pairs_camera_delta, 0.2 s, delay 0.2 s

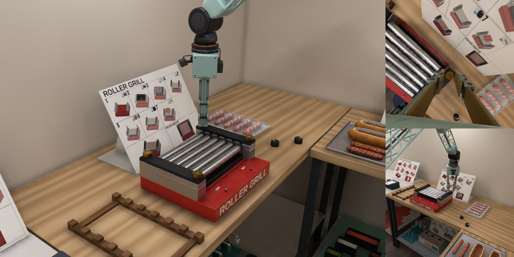R 36 -38 1373, -2 91 42, 1 -42 91, 34. Base. Camera 688, 1 -91 -42

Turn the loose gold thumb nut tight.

position x=+0 y=+0 z=+0 rotation rx=+0.6 ry=-35.9 rz=-16.7
